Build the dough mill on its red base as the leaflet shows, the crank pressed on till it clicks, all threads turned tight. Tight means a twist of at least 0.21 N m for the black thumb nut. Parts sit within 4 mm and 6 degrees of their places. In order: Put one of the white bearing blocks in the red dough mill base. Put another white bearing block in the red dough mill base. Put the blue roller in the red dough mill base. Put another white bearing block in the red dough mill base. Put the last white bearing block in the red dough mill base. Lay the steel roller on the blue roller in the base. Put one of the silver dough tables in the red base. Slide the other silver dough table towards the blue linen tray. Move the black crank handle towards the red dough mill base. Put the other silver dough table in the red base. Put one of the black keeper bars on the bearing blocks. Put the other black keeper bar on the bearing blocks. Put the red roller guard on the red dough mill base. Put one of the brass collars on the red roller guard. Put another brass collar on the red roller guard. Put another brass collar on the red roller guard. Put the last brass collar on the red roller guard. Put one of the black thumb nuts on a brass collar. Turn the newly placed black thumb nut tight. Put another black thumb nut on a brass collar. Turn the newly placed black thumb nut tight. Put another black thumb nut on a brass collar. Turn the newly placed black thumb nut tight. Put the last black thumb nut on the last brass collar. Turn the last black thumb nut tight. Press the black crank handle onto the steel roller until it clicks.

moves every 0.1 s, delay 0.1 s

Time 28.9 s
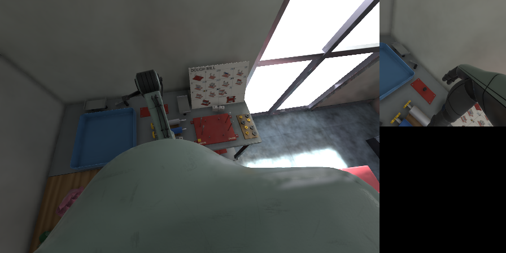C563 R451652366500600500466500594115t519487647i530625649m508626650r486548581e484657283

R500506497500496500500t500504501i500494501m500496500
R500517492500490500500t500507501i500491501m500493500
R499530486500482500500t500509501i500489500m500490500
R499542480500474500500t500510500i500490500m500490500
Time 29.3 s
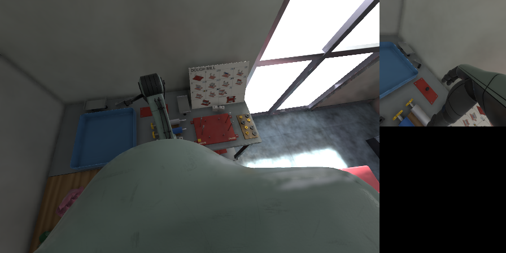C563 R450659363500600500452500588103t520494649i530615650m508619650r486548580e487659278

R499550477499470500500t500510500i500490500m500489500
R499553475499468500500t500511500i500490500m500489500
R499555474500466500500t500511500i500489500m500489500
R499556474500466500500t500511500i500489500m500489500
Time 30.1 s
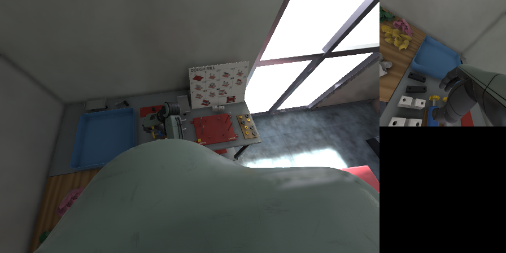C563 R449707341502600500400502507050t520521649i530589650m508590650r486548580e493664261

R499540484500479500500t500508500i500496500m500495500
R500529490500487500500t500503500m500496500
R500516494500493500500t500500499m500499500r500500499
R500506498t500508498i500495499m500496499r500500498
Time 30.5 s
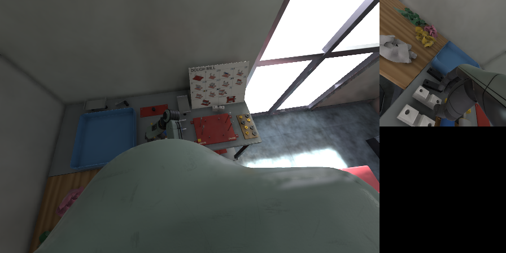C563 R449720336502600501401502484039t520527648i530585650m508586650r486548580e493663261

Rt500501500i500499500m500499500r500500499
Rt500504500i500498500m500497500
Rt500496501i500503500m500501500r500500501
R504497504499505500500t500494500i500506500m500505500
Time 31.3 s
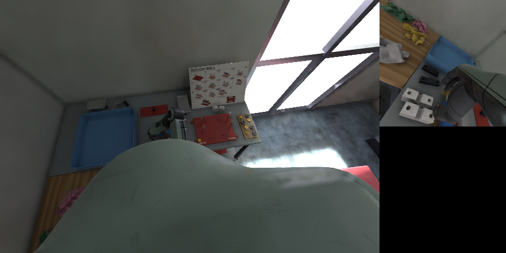C563 R457717343500600494401501515059t519518648i530595650m508595650r486548580e495663262

R535492532494538502500t500489500i500511500m500511500
R537493532495539502500t500489500i500511500m500511500
R539494531495539503500t500489500i500510500m500510500
R540494530496539504500t500489500i500510500m500510500
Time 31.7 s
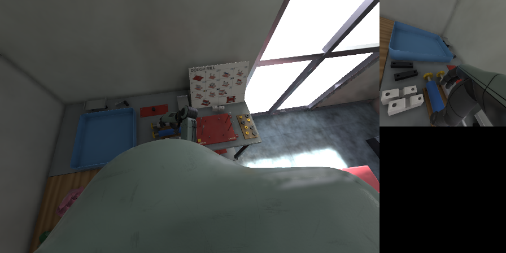C563 R475713359488598487431501573090t519502648i530611650m508611650r486548580e497663262

R541494529497540504500
R542494528498540505500
R544494527499539505500
R545494525499539505500
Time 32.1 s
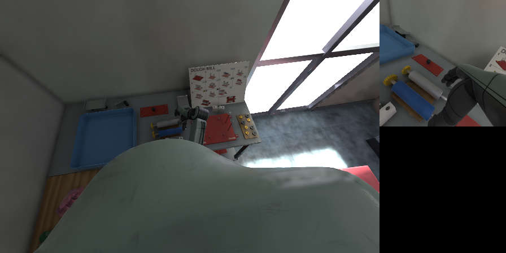C563 R491711370475596493478501597101t519496648i530616650m508616650r486548580e499663261

R545494524500539505500
R544494523501538505500
R543495521502537504500
R542495519503536504500
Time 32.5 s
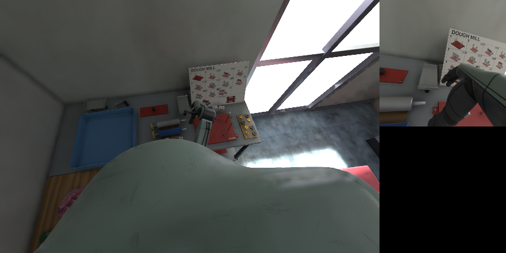C563 R510708380466594510535502594101t519496648i530616650m508616650r486548580e500663262

R540495518504534503500
R539495517504533503500
R539495515504533502500
R538496514504532502500
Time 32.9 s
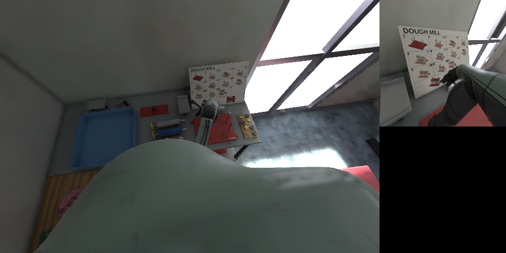C563 R528706388471590532576501565101t519496648i530616650m508616650r486548580e501663265

R537499514505531501500
R537502514505531500500
R536507512504531500500
R533517511504528500500
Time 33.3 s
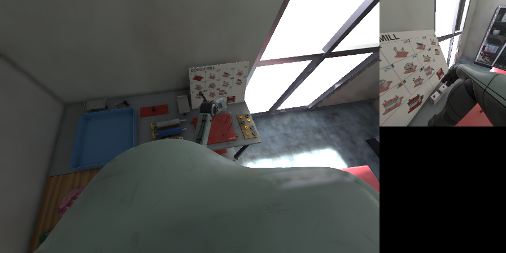C563 R547708395490586549598501518101t519496648i530616650m508616650r486548580e503661273

R530527510504525499500
R520530506503517499500
R509527503501509499500
R502517500
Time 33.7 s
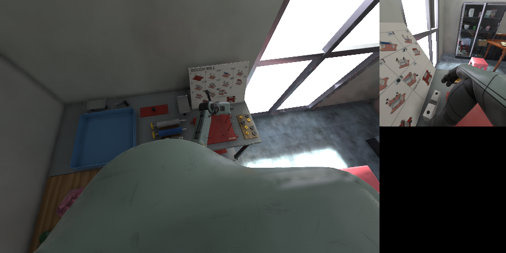C563 R555719398501585553600501497101t519496648i530616650m508616650r486548580e504658282

hold
hold
R500500500
hold
R500501502
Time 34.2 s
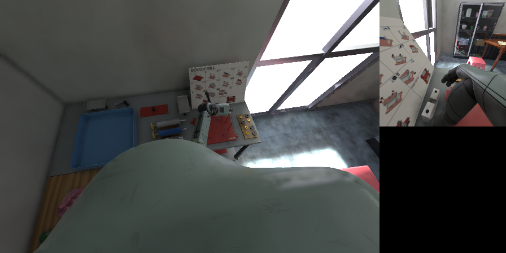C563 R555720398502585553600500496101t519496648i530616650m508616650r486548580e504657283

R499502505500499500500
R499509509
R500519513
R500521514
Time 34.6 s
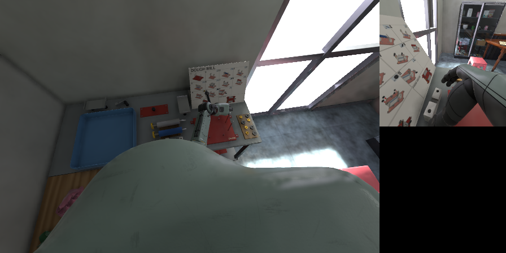C563 R555725402501585553600500497101t519496648i530616650m508616650r486548580e505655288

R500517511
R500510506
hold
hold
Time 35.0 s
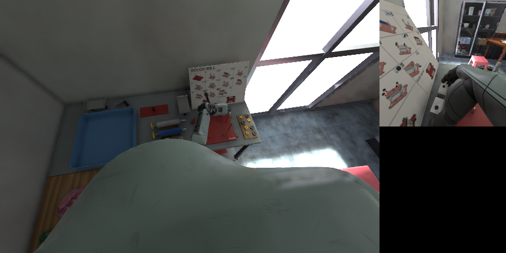C563 R555730405501585553600500497101t519496648i530616650m508616650r486548580e506652293

hold
Rt500502500i500499500m500499500
Rt500506500i500496500m500495500
Rt500509500i500492500m500492500
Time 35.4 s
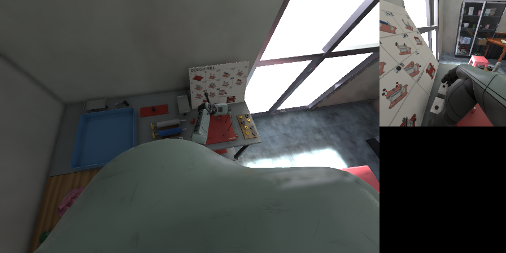C563 R555730405501585553600500497099t519497648i530615650m508615650r486548580e506652293

Rt500510500i500490500m500490500
Rt500506500i500490500m500495500
Ri500499500m500498500
Rt501522500i500492501m500491500r500500498
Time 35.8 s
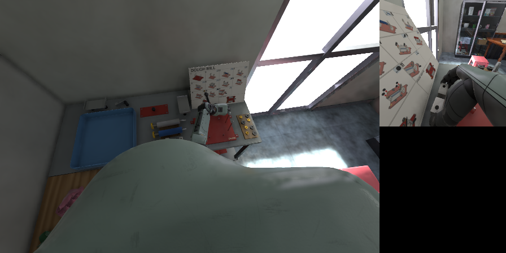C563 R555730405501585553600500497085t519503648i530607650m508608650r486548580e506652293

Rt502539496i499484500m500483498r500500496
Rt503546493i499478499m500478496
R500491500500499500500r500500496
R499479499500498500500t503545492i498476499m499476496r500500497
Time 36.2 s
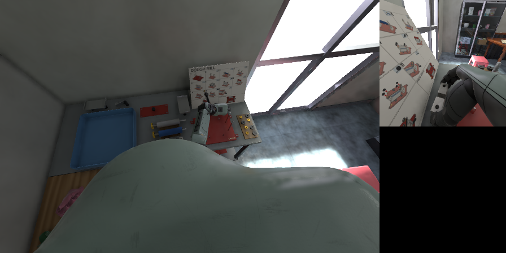C563 R555729404501585553600500497081t519507649i531607650m508608650r487548576e506653292

R496473494500493500500r500500497
R493474488500487500500r500501497
R491475485501484500500
R491475485501483500500t503542494i499478499m500478497r500501497
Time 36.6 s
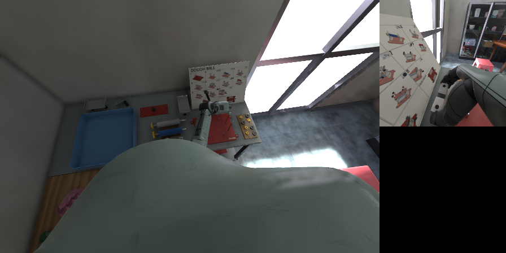C563 R552717400492585552599500514081t519507649i530607650m508608650r486549572e505658280

R490479484500481500500t503541494m500479497r500501497
R488482483500479500500t503540494i499479499r500501497
R488482483500478501500t503539494i499480499m500480497r500501498
R488483482500478501500r500502499
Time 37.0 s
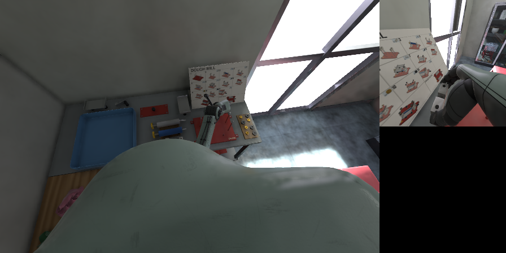C563 R547709394479585548592500540081t520507649i530607650m508608650r486550568e504662268

R488485482500478500500t502538495r500501499
R487486482500478500500
R487485482500477501500i499481499m499481497
R486485480500474501500t502537495
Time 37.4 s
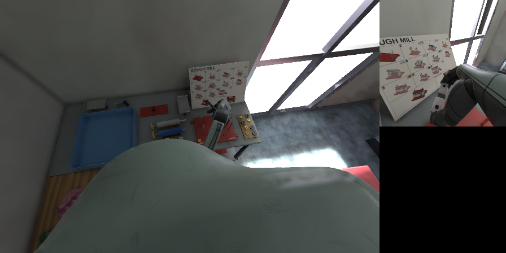C563 R540701384463585537570500571082t520507649i531607650m508607650r486552567e504663262

R484484479500473501500
R482482477500470501500
R480480474499465501500
R478482473499464501500t502536496i499482500m500482498
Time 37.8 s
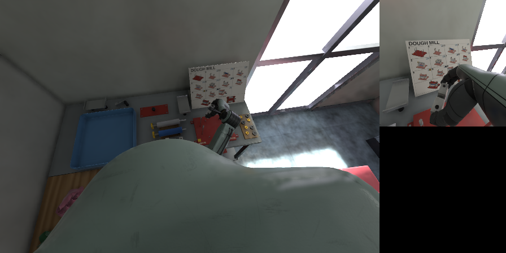C563 R532694375452585520537499593082t520507649i530607650m508607650r486552567e507663263

R478485474499465501500
R482493478499471501500
R488502485499479502500
R493506491498488502500t502538495i499481499m500481497
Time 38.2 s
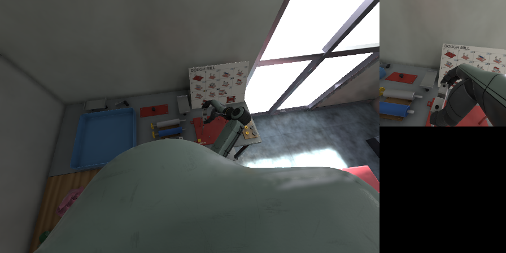C563 R523689363449586496491499600082t520507649i530607650m508607650r486552567e511661267

R498503497499495501500
Rt503540494i499480499m500480497
hold
Rt503539495
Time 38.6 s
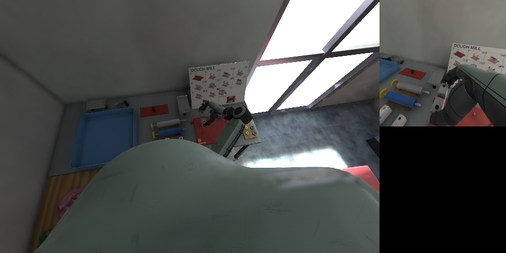C563 R522691361448585492484500599082t520507649i531607650m509607650r486552567e512661268

R499501499499500500500t502538495i499481499m499481497
R499501499498500500500
R499506499
R500513499t503537496i499482500m500482498
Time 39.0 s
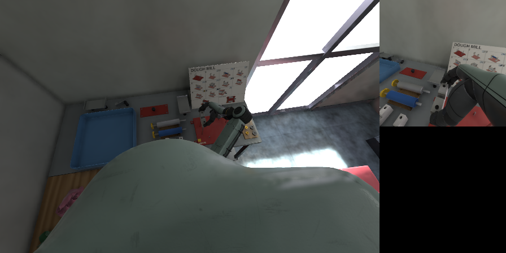C563 R522692361448585490484501599082t519506649i531607650m508607650r486552567e512661268

R500517499
R500516500
R500512500
R500506500t503539494i498480499m499481497
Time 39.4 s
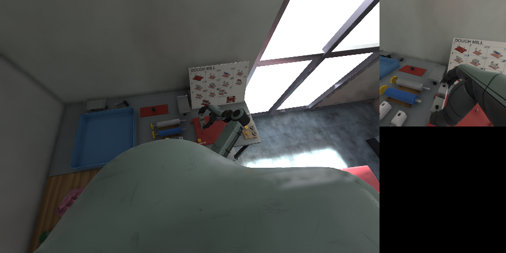C563 R522698361448585490484501599082t520506649i531607650m509607650r486552567e512661268

Rt502541494m499480497
R500503500
hold
R500505499
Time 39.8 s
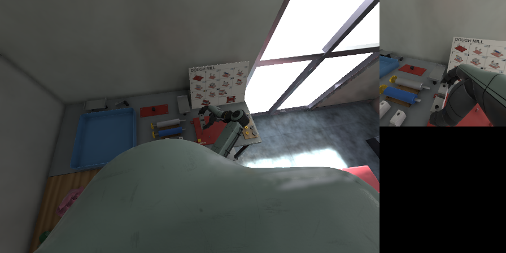C563 R522699361448585490484501599082t520506649i530607650m508607650r486552567e511661267

R500516499
R500528499t502539495m499481498
R500537500
R500540500
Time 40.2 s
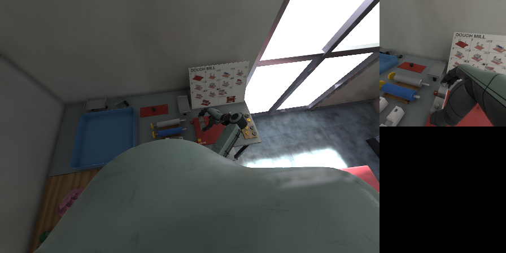C563 R522711361448585490484501599082t520507649i530607650m508607650r486552567e512661267

R500539499
R500532499500501499500
R500523499
R500513499
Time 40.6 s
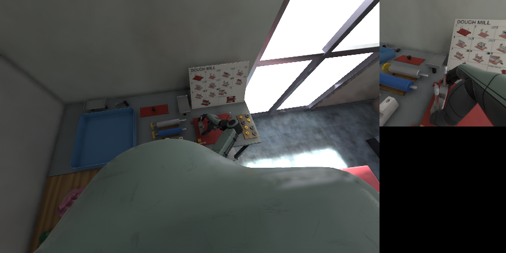C563 R522725361448585490484502599082t520507649i530607650m508607650r486552567e512661269

R500505499
R500501499
hold
hold
Rt501520499i500490500m500490499
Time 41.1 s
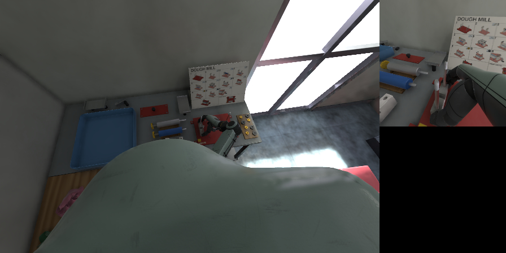C563 R522726361448585490484502599082t520506649i530607650m508608650r486552567e512661269

Rt501500500i500499500m500499500
Rt500499500i500501500m500501500
hold
Rt500499500i500501500m500501500
hold
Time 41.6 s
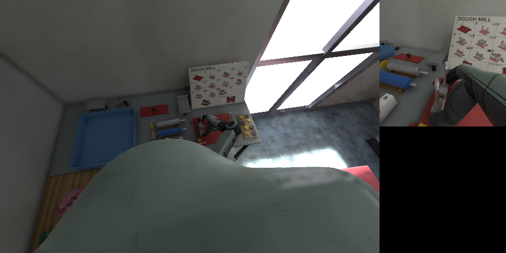C563 R522726361448585490484502599087t519504649i530610650m508610650r486552567e512661269

R500500500t500496500i500504500m500504500r500500501
Rt500492500i500508500m500508500r500498506
Rm500508500r500497508
Ri500503500m500503500r500497508
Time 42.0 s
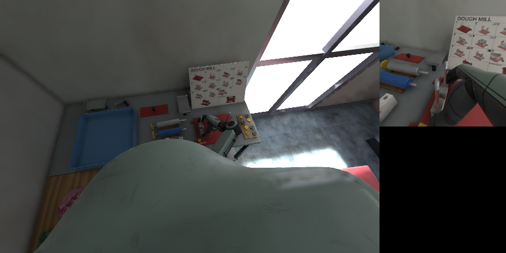C563 R522726361448585490484502599101t519497649i530617650m508617650r487549572e512661269

Ri500499500m500499500r500499506
Rt500501500m500498500r500500504
Rt500501500
hold
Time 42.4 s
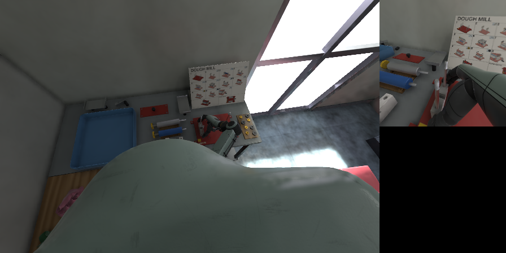C563 R522726361448585490484502599101t519497649i530616650m508616650r487548579e512661269

R500492500r500500501
R499478500
R496467500500503500500
R490461500501507499500
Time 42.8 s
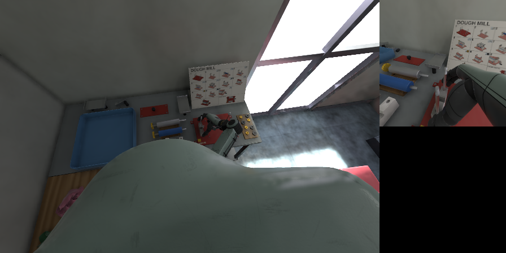C563 R521718361448585491486502599100t519497649i530616650m508616650r487548580e510661266

R485460500501509498500
R478466501501513497500
R470478501501519496500
R464484501502522496500
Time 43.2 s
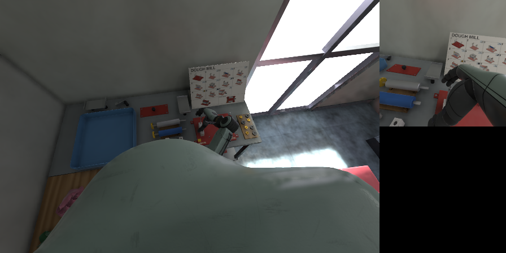C563 R512704362453588503508500600100t519497649i530616650m508616650r487548580e501664254

R466489501502521496500
R471496501502518496500
R475501501501516497500
R477503501500515497500
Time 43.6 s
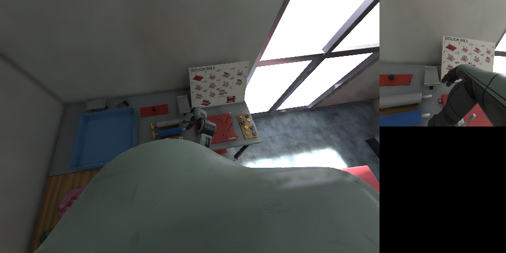C563 R500701363461591518536497593100t519497649i530616650m508616650r487548580e495665241

R477503501501515497500
R476503501501515497500
R475505501500515496500
R476508502499515496500
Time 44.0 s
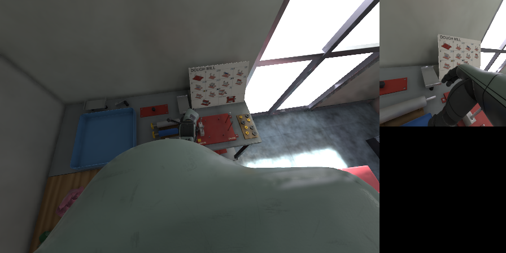C563 R488704364474593526559494581100t519497649i530616650m508616650r487548580e497664237

R476509503499515497500
R476508503499515497500
R477510502499515497500
R480516501499513498500
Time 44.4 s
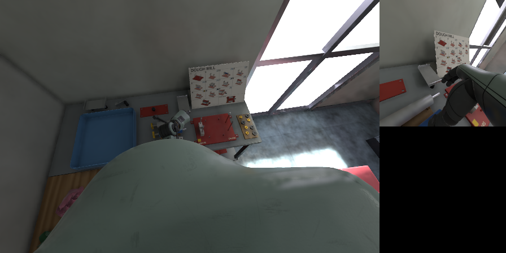C563 R479707365483594530574492567100t519497649i530616650m508616650r487548580e497665243

R485518501499510498500
R492510501
hold
R501500500
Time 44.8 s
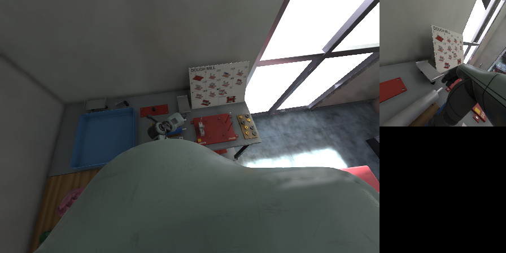C563 R475712365488594531579490560100t519497649i530616650m508616650r487548580e495665247

hold
B498500499
B491500496
B479500490
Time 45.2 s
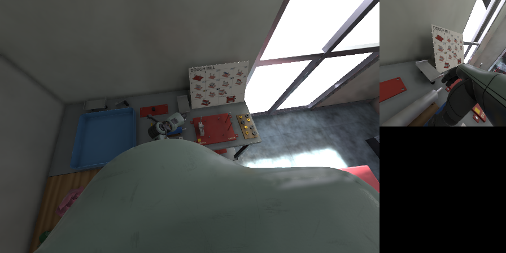C563 R476712365488595530579491560100t519497649i530616650m508616650r487548580e496665246

B466500484
B456501479
B450501476
R501499499 B449501477
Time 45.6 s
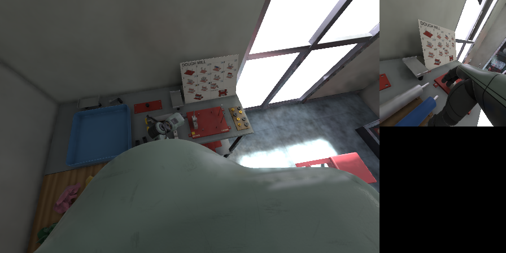C563 R475712365488594530579491560100t519497649i530616650m508616650r487548580e495665248

B452501478
B458501480
B468501485
R499500501 B481500492
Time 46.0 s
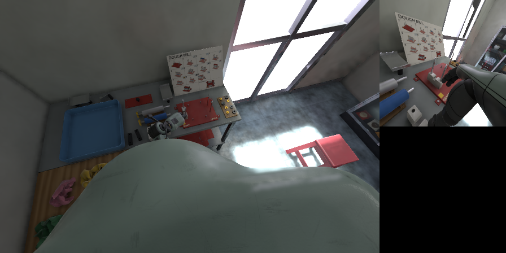C563 R476712366488594531579491560100t519497649i530616650m508616650r487548580e495665248

B493500498
hold
hold
hold
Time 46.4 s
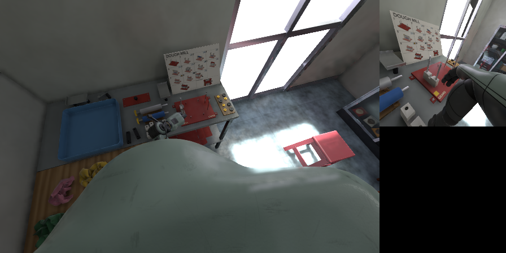C563 R476712365488594530579491560100t519497649i530616650m508616650r487548580e496665246

R501499498
hold
hold
hold
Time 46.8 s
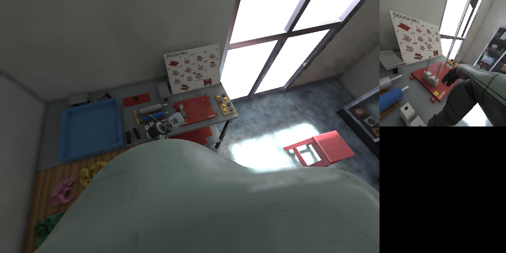C563 R476712365488594531579491560100t519497649i530616650m508616650r487548580e495665248

R490503500495506498500
R481506498489512497500
R474508498486516496500
R470510499483517496500
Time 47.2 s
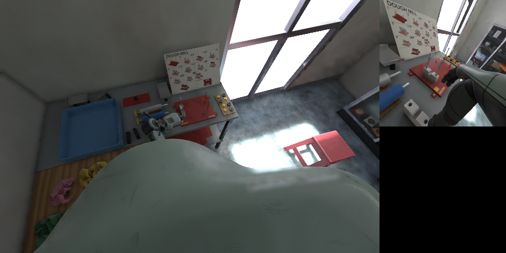C563 R469715364495598520587495548100t519497649i530616650m508616650r487548580e488663259

R472512499484516497500
R479515499487513499500
R488513499491509499500
R495506499
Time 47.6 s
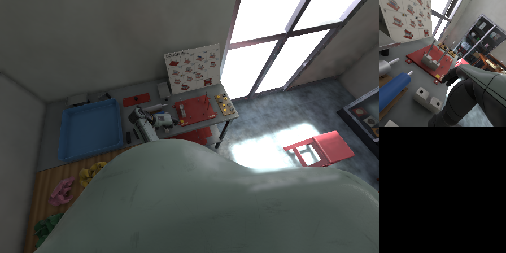C563 R460721363500600502595499530100t519497649i530616650m508616650r487548580e477658276

hold
hold
hold
Rt500504500i500496500m500497500
Rt500507500i500492500m500494500
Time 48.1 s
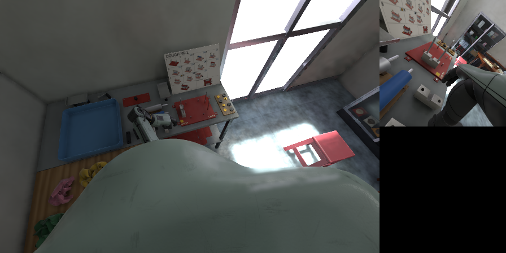C563 R460721363500600501595499530098t519498649i530615650m508616650r487548580e477658276

Rt500510500i500490500m500491500
Rt500510500i501490500m500490500
Rt500511500i501490500m500489500
Rt500511500i500489500m500489500
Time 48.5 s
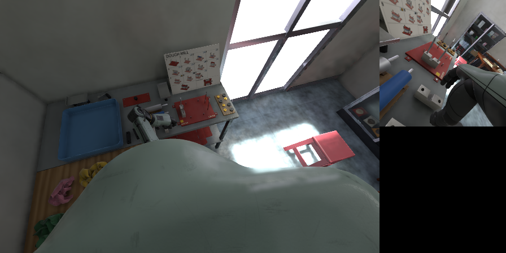C563 R460721363500600501595499530070t520512649i531600650m508601650r487548580e477658276

Rt500510500i500489500m500489500
Rt500510500i500489500m501489500
Rt500509500i500490500m501489500
Rt500508500i500495500m500495500
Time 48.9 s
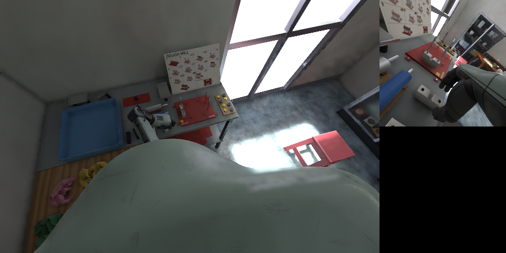C563 R460721363500600501595499530044t520524649i531586650m509587650r487548580e477658276

Rt500502500i500496500m500495500
Rt500503500
Rt500506499i499496500m500495499r500500499
Rt499500500i499500500m500499500r500500501
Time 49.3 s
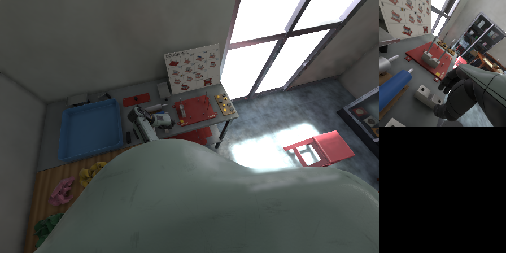C563 R460721363500600501595499530034t520529648i530583650m508583650r487548579e477658276

Rt500500501i500501500r500500501
Rt500499500
Rm500501500
Rr500500499
hold
R500504500
R500511500499500501500
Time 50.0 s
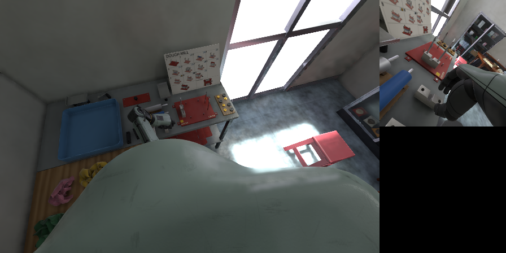C563 R460722363500600501595499530037t519529648i531584650m508584650r487548579e477658276

R500515500
R500514500
R500510499
R500505499
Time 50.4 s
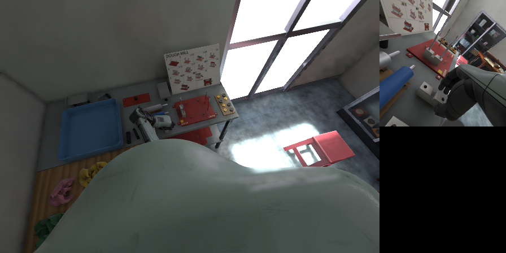C563 R460727363500600499595500530037t519529648i531584650m508584650r487548579e476658277

hold
hold
hold
Rt500502500i500497500m500497500
Rt500505500i500494500m500493500
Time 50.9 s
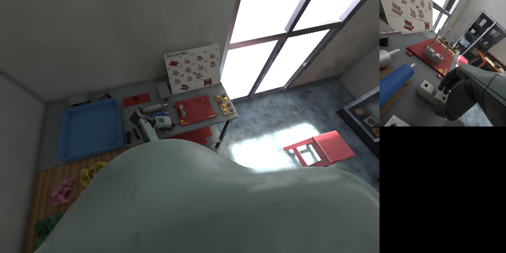C563 R460728363500600500595501530036t519529648i531584650m508584650r487548579e477658277

Rt500509500i500491500m500490500
Rt500510500i500490500m500490500
Rt500508500i500495500m500495500
Rt500503499m500497499
